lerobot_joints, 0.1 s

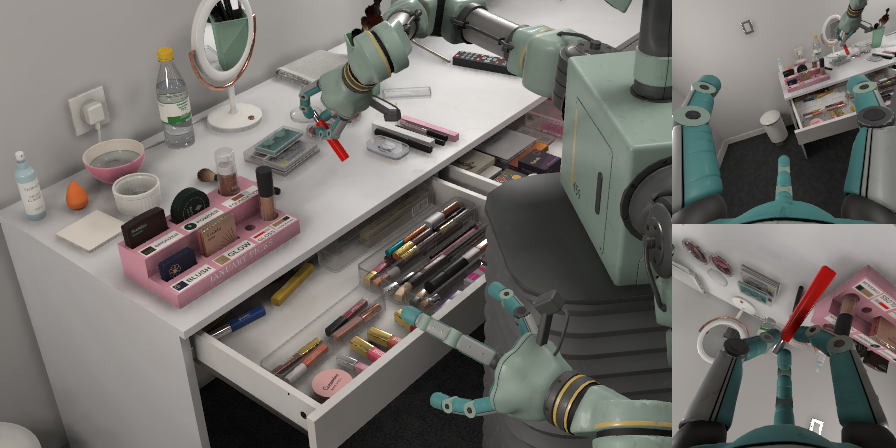R joints 96 64 -86 133 124 -156 84, 460 -419 197, 43 -55 -72, 76 65 -4, 19, tips 0 -13 148, 17 11 148, -16 10 145. L joints 0 33 50 140 -97 94 -125, 343 266 259, 61 -79 -7, -76 -61 22, 142, tips 0 82 147, 71 -41 147, -71 -41 147. Torso joints 257. Base. Camera 482 1070 953, -2 -83 -55, -100 7 -6
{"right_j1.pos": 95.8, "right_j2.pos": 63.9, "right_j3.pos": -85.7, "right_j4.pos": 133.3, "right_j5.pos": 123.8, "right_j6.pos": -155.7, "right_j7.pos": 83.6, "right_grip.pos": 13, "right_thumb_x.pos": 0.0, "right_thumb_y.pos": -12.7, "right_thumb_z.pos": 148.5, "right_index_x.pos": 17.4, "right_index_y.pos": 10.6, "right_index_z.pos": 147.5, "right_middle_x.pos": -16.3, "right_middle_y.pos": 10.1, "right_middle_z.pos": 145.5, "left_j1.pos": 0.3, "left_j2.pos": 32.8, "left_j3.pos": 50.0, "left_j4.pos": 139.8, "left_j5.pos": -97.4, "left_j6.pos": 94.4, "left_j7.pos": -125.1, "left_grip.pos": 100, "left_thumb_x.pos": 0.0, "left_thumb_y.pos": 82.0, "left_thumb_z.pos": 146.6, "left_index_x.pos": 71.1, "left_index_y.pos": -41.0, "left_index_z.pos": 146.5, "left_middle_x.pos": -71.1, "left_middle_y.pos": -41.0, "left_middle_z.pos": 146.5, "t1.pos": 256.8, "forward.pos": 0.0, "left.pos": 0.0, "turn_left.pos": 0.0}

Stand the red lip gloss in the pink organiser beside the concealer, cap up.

{"right_j1.pos": 101.1, "right_j2.pos": 47.3, "right_j3.pos": -109.1, "right_j4.pos": 131.1, "right_j5.pos": 114.4, "right_j6.pos": -164.0, "right_j7.pos": 107.9, "right_grip.pos": 3, "right_thumb_x.pos": 0.0, "right_thumb_y.pos": -2.7, "right_thumb_z.pos": 143.7, "right_index_x.pos": 12.3, "right_index_y.pos": 0.1, "right_index_z.pos": 143.7, "right_middle_x.pos": -16.6, "right_middle_y.pos": 5.5, "right_middle_z.pos": 144.5, "left_j1.pos": 0.3, "left_j2.pos": 32.8, "left_j3.pos": 50.1, "left_j4.pos": 139.8, "left_j5.pos": -97.4, "left_j6.pos": 94.4, "left_j7.pos": -125.1, "left_grip.pos": 100, "left_thumb_x.pos": 0.0, "left_thumb_y.pos": 82.0, "left_thumb_z.pos": 146.6, "left_index_x.pos": 71.1, "left_index_y.pos": -41.1, "left_index_z.pos": 146.5, "left_middle_x.pos": -71.1, "left_middle_y.pos": -41.1, "left_middle_z.pos": 146.5, "t1.pos": 256.8, "forward.pos": -0.1, "left.pos": 0.1, "turn_left.pos": 0.0}
